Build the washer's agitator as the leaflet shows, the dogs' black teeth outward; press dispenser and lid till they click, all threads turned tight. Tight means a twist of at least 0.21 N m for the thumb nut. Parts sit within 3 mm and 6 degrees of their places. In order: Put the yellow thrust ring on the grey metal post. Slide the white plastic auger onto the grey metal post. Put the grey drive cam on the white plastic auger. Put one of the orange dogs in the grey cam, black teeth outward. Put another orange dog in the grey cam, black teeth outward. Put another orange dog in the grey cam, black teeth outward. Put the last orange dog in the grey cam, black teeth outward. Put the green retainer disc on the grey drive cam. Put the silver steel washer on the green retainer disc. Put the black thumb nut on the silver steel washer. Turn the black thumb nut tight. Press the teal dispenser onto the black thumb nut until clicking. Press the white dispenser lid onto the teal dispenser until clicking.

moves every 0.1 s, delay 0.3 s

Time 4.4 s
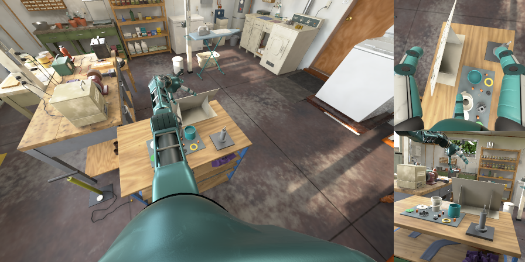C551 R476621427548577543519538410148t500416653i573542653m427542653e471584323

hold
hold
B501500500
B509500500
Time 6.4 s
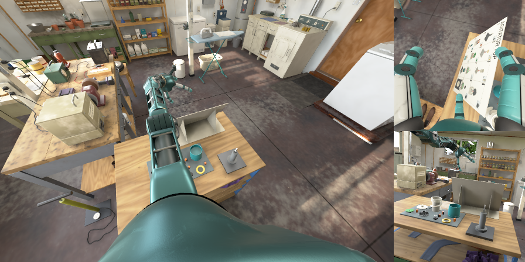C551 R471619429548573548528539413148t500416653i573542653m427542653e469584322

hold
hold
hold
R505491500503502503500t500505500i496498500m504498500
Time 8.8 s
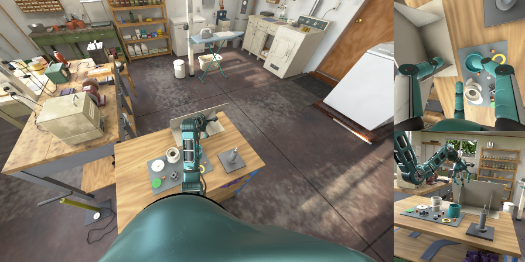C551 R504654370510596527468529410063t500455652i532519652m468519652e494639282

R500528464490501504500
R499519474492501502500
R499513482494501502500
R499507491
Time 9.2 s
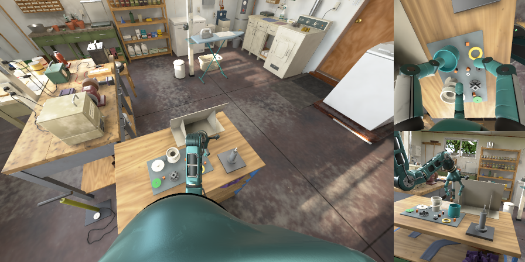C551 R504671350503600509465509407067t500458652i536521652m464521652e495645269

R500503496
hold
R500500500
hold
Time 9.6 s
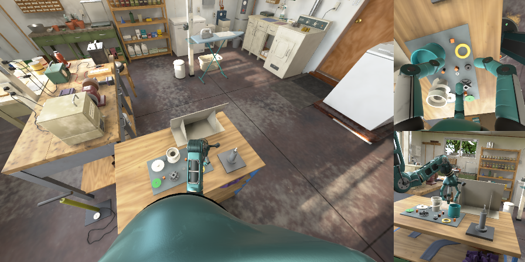C551 R504677341500600500464500407067t500458652i536521652m464521652e495646264

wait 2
R500508499500498500500
R501517498500496499500
R502529496499494499500
R502536496500493500500
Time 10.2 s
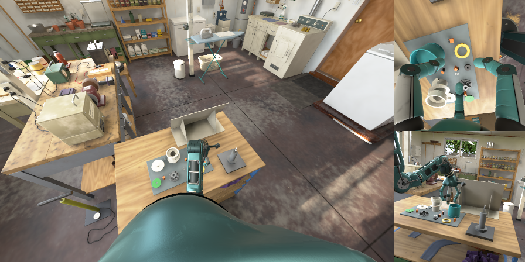C551 R504677341500600500464500407067t500458652i536521652m464521652e495646264

R501538496500493500500
R501533496501495500500
R501524497501496501500
R501517498
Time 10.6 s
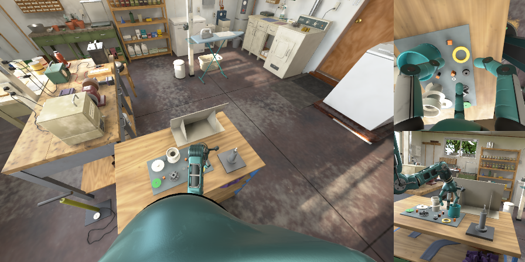C551 R504688340500600500471500404067t500458652i536521652m464521652e496647260

R500509499
hold
hold
hold
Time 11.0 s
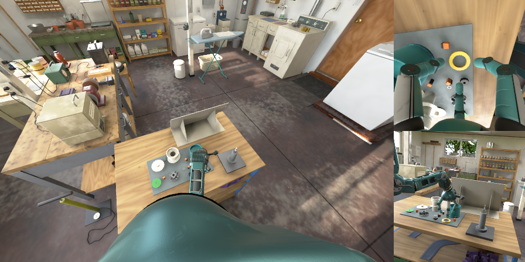C551 R505699339500600500477500403067t500458652i536521652m464521652e496648256

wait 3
R500509500500499500500
R500519500
R500524500
R500521500
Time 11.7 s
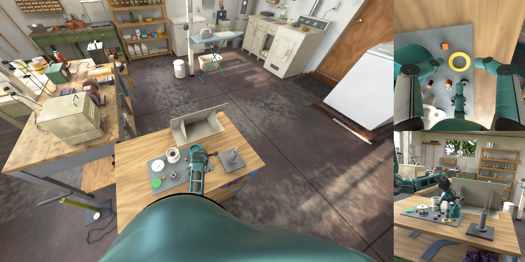C551 R504699339500600500477500403067t500458652i536521652m464521652e496648256

R500514500
R500507500
hold
hold
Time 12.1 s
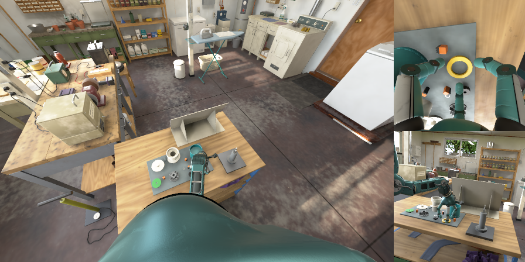C551 R504708339500600500477500403067t500458652i536521652m464521652e496648256

Rt500502500i498499501m502499501
Rt500505500i496498500m504498500
hold
Rt500505500i496498500m504498500
Rt500505500i496498500m504498500
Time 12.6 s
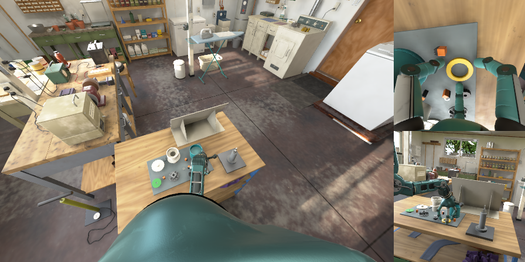C551 R505709339500600500477500403067t500458652i536521652m464521652e496648256

Rt500505500m504498500
Rt500505500i496498500m504498500
Rt500499500i501500500m504498500
Rt500502499i497498499
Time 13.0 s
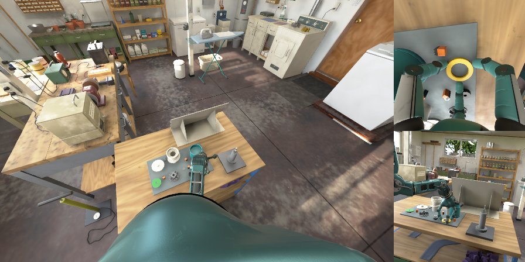C551 R505709339500600500477500403058t500465652i533519652m467519652e496648256

Rt500504499i494497499m505497499
Rt500505499
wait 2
R501492501
R504481504500501500500
R512470513500504500500
R522463523500507500500
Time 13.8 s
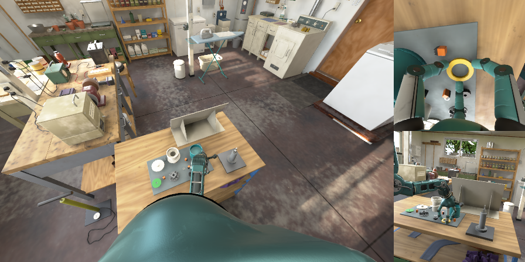C551 R504709339500600500477500403054t500467652i532518652m469518652e496648256

R532458529500509500500
R539457530500510500500
R543457528500511500500
R546457524500512500500
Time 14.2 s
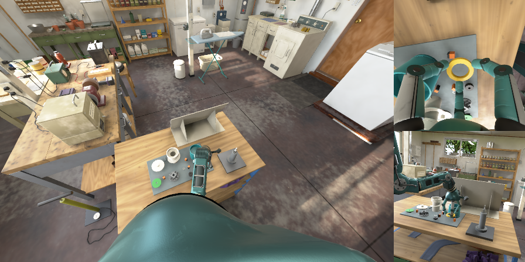C551 R511696345499600501471500404053t500467652i532518652m469518652e497647261

R550458518500512500500
R553461512500513500500
R553467506500514500500
R551474502500514500500
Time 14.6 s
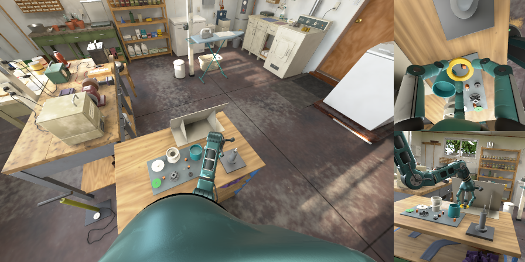C551 R529679356499600501456500410053t500467652i532518652m469518652e503641276

R544483498500513499500
R536491496500511499500
R525497495500508499500
R516499496500505499500
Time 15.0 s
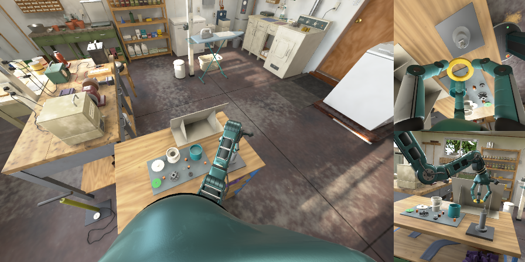C551 R550666358498600501440500420053t500467652i532518652m469518652e514634287

R507501498
hold
hold
R500500500
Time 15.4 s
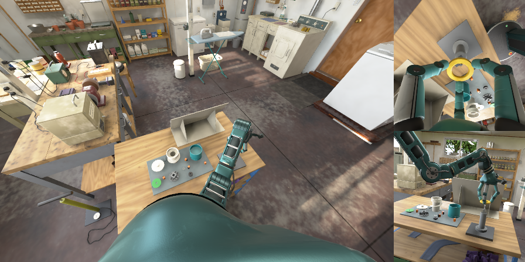C551 R559665356499600501432500427053t500467652i532518652m469518652e519632289

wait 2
R500508499499500500500
R500517499
R500527500
R500531500
R500529500
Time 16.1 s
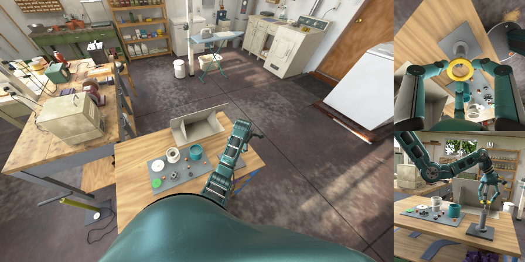C551 R560666356500600501432500427053t500467652i532518652m469518652e519632288

R500524500
R500523500
R500524500
R500526500
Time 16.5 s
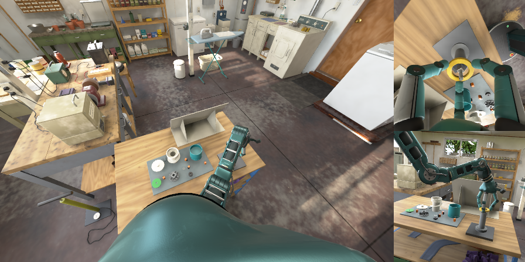C551 R560677356499600500432500427053t500467652i532518652m469518652e518634286

R500526501
R500519501
R500508501
hold
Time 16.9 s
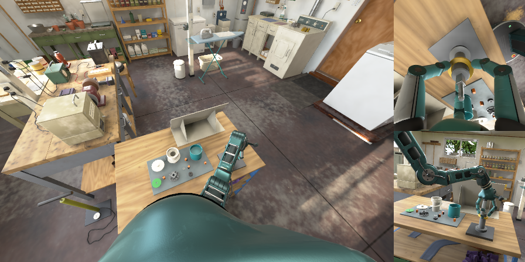C551 R560687356500600500432500427051t500471652i531518652m469518652e517634285

hold
R500500500500500500500
hold
hold
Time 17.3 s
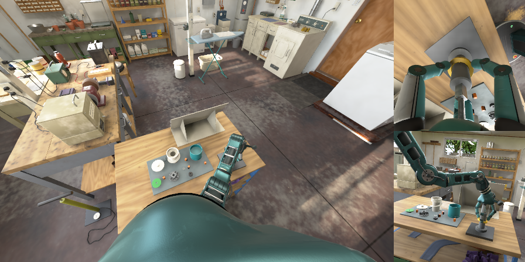C551 R560692356500600500432500427051t500471652i531518652m470518652e517635285

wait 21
Ri496498499
Rt500496500i499499499m501499499
Rt500490501i503502500m496502500
Rt500488501i505503500m494503500
Ri505503500m494503500
hold
hold
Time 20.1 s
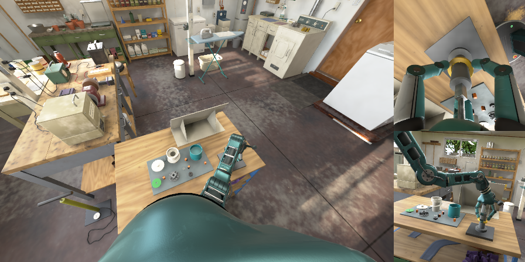C551 R560692356500600500432500427054t500467652i532518652m469518652e517635285

hold
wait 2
R500490500t500495500i503502500m497502500
R500478500t500490500i508505500m492505500
R500463500t500488500i510506500m490506500
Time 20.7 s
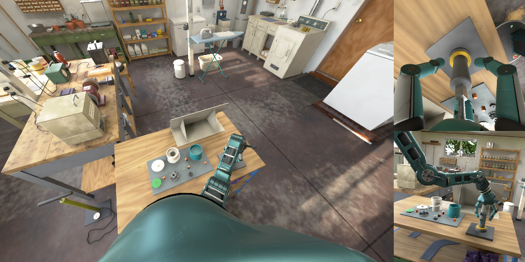C551 R560692356500600500432500427068t500458652i537521652m463521652e517635285

R497454500t500492500
R485451501500497500500m496502500
R470458501499493500500
R451477501499489500500
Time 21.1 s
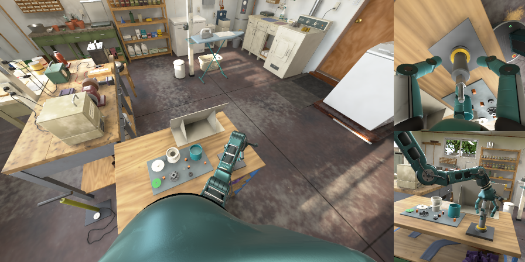C551 R560684356500600500432500427084t500449653i543525652m457525652e517634285

R438496501499487500500
R431508500499485501500
R431509500500484501500
R432508500500484501500
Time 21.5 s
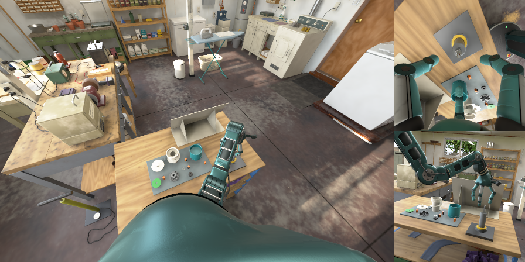C551 R549668356500600501438501421092t500446653i547527652m453527652e513635286

R433508500500484500500
R433508500499484500500
R432508500500484501500
R432508501500484501500
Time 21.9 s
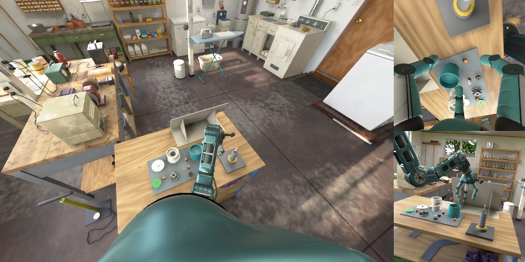C551 R521671357500600500457500410092t500446653i547527652m453527652e502640281

R433509501500485501500
R435509501500485501500
R439508501500486501500
R448506501500488501500
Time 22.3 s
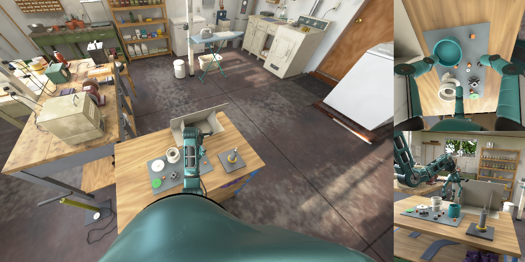C551 R493674357501600500478500402092t500446653i547527652m453527652e493641278

R458505500500491501500
R470504500500494501500
R479502499500496500500
R489501500
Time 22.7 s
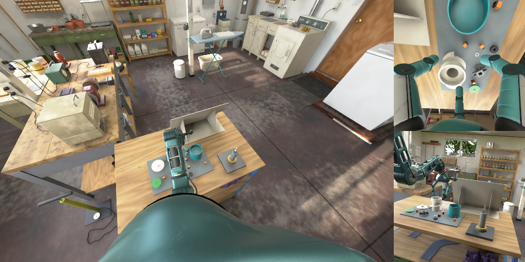C551 R469677357501600500498500400092t500446653i547527652m453527652e485640279

hold
R500500500
hold
hold
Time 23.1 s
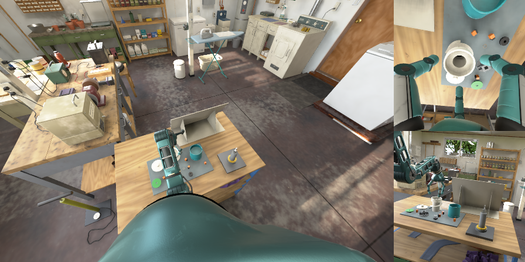C551 R459679357501600500504500400092t500446653i547527652m453527652e481639280

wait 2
R500509500500499501500
R501519499
R501524499
R500521500501500500500
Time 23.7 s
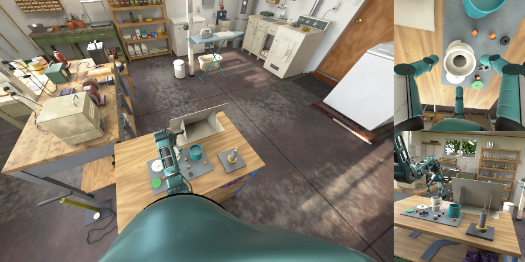C551 R459679357500600500504500400092t500446653i547527652m453527652e481639280

R500514500
R500507499
R500502500
hold
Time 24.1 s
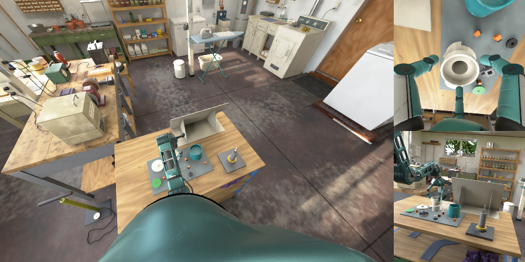C551 R459687357500600500505500400092t500446653i547527652m453527652e482640278

R500500500
hold
Rt500503500i497498500m503499500
Rt500505500i495497500m504497500
Rt500505500
Rt500505500i496497500m504497500
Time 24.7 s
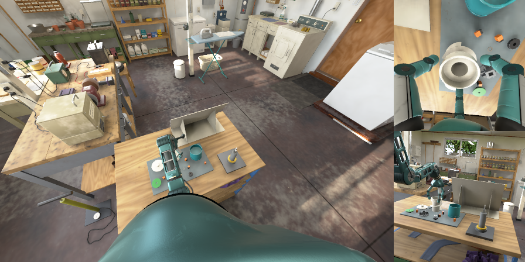C551 R459689357500600500505500400092t500446653i547527652m453527652e482641278

Rt500505500i496498500m504497500
Rt500505500i496498500m504498500
Rt500505500i500500501m504498500
Rt500501500i499500500m501500500
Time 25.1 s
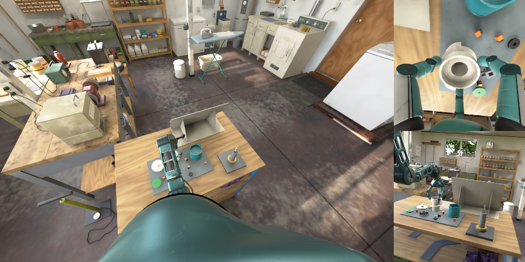C551 R459689357500600500505500400080t500452653i542524652m458524652e482641278

Rt500507499i491495499m509495499
Rt500513497i481489496m517490496
Rt500518496i477487494m522487494
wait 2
R500490500
R502478501
R510463503500502500500
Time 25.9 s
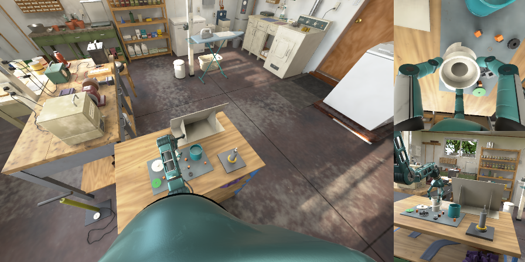C551 R459689357500600500505500400074t500455652i540523652m461523652e482641278

R520454504500505499500
R534451504500508499500
R545453504500511500500
R553456502499512500500
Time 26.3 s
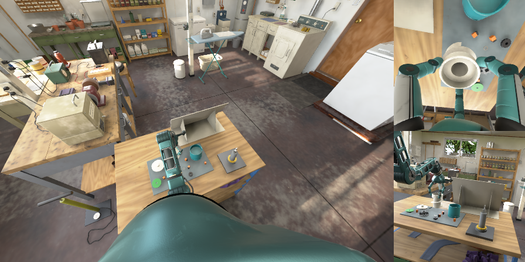C551 R462678358500600501503501400074t500455652i540523652m461523652e483640279

R555458500499513500500
R557462498499514500500
R559465496500514500500
R561470495500515500500
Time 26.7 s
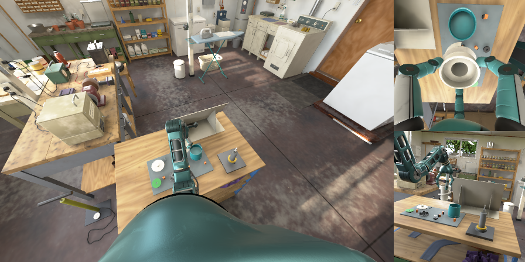C551 R480660359500600501488501401074t500455652i540523652m461523652e486638285

R563473495500516499500
R565479495499516499500
R567484497499516500500
R568491499500517500500
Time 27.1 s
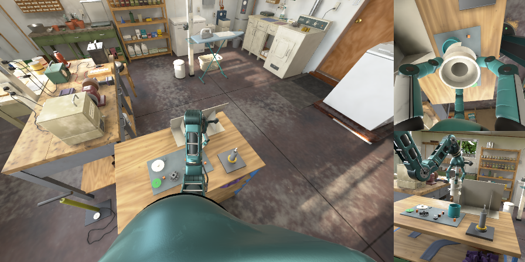C551 R504646357499600501468501405074t500456652i540523652m461523652e495634291

R567496500500517500500
R564502500500516499500
R558505500500513499500
R548508500500511499500
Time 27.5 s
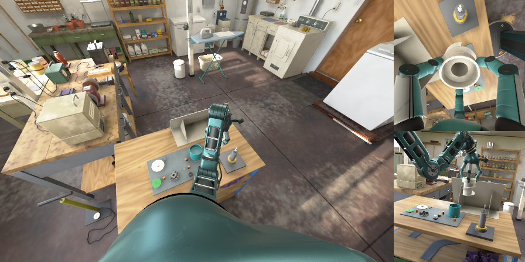C551 R531641356499600501447500415074t500455652i540523652m461523652e508630295

R538508501500509499500
R526507500500506499500
R516504500501503499500
R507501500
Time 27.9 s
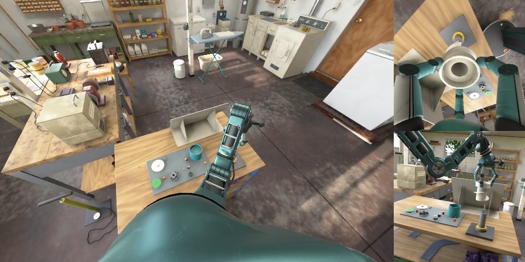C551 R553643356499600500432500426074t500456652i540523652m461523652e518627296

R502500500500501500500
hold
hold
hold
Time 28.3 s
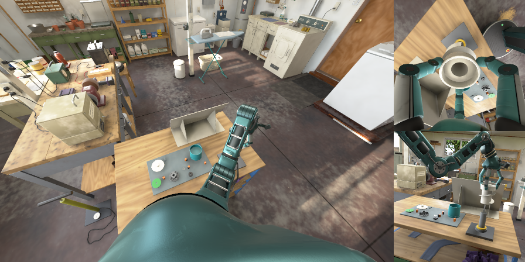C551 R559645356500600501429500429074t500456652i540523652m461523652e522626295

R500510499
R499520499
R499529499
R500530500
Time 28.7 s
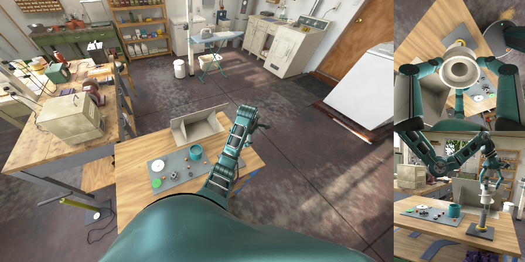C551 R560645356500600500429500430074t500456652i540523652m461523652e522625295

R500527500
R500522500
R500520500501500499500
R500523499
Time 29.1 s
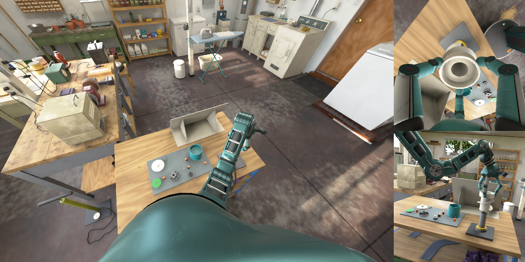C551 R560657356499600500429500430074t500456652i540523652m461523652e520629292

R499530500
R499535500
R500533500
R500525500
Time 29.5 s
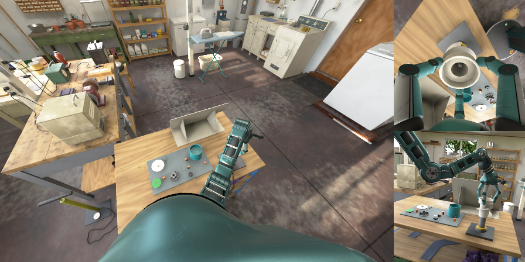C551 R560666356500600501429501430074t500456652i540523652m461523652e518632289

R500518500
R500512500
hold
R500501500
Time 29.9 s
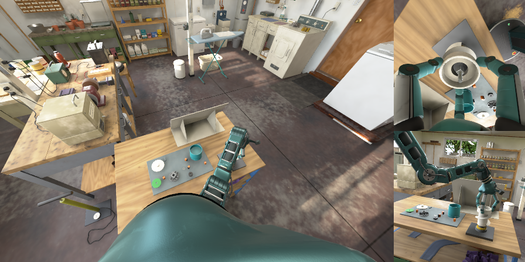C551 R559679356500600501429500430074t500456652i540523652m461523652e517634286

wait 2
R500500500t500508499i489494498m511494498
Rt500499500i500500501m501500500
Ri501500500m499500500
Rt500499500i501501500m499501500
Rt500498500i501501500m498501500
Rt500498500i502501500m498501500
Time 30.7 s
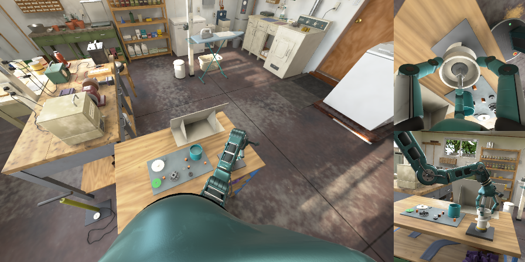C551 R560681356500600501429501430076t500454653i541524653m460523652e517635285

Rt500493500i506503500m494503500
Rt500494500i505503500m495503500
Rt500496500i503502500m497502500
hold
R500496500
R500490500
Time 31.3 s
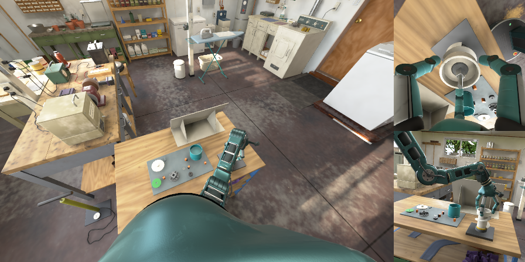C551 R560681356500600501429501430088t500448653i546526653m455526653e517635285

R500484500
R499482500
R500483500
R500488500
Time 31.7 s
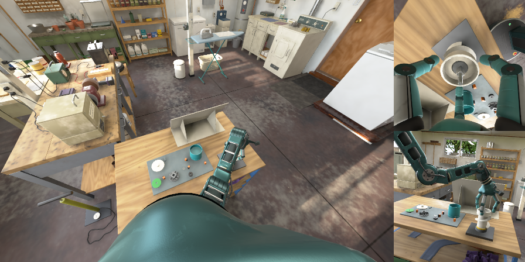C551 R560679356500600501429501430090t500447653i547527653m454527652e517634285

R500493500
hold
hold
hold
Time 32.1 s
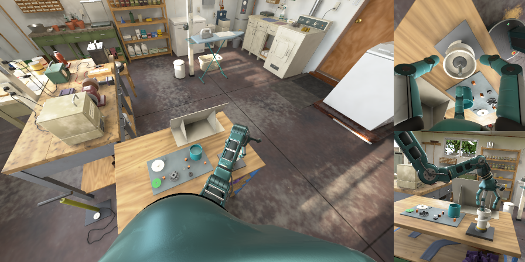C551 R560673356500600501429501430090t500447653i547527653m454526652e517634286

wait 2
R498490499t500506500i495497500m505497500
R493482497499499500500t500511500i490495500m510494500
R476483493499497500500t500512500i490494500m510494500
R457493487499496501500t500512500i490494500m510494500
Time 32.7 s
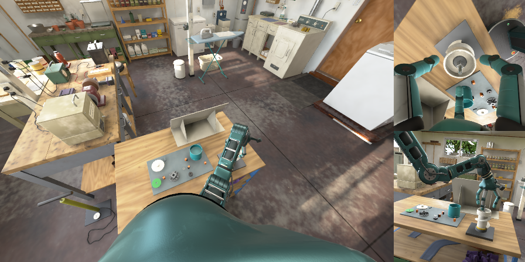C551 R559672356500600501429501430090t500447653i547527653m454527652e517633287

R442501482498495501500t500511500i489494500m510494500
R436506480498495502500t500503499i495497499m504498499
R434509481498495502500t500509498i489493497m511493497
R435512481498495502500t500502500i497498500m503498500
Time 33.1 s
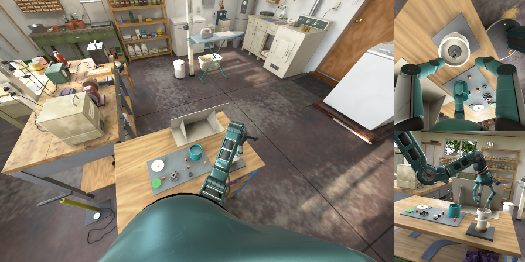C551 R550667353500600500431500427066t500460653i537521653m464521653e513636285

R436514482498495502500t500505499i494497499m506497499
R436516483498495502500t500499501i502501501m498501501
R436518484499496502500m498501501
R437521484499496501500
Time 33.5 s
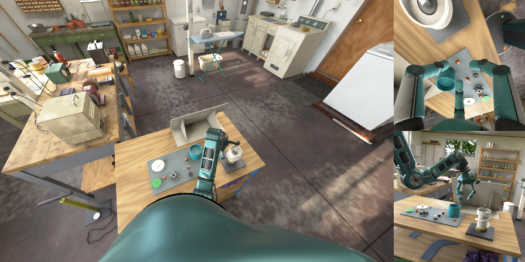C551 R524670345499600498437498423045t500469652i526515651m474515651e502642275

R438524483500496501500
R439525483500495500500
R442527483501495500500
R446527484501495499500
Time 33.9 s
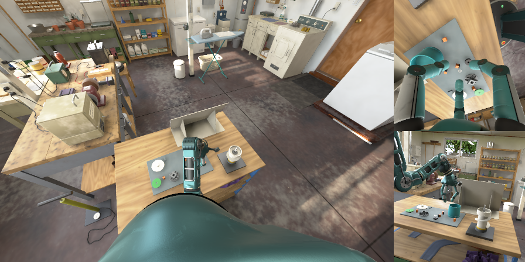C551 R498677338497600496442496419047t500468652i528516652m472516652e493646266

R455525485502495499500
R464521488502496499500
R475516491502497500500
R483510494501497501500
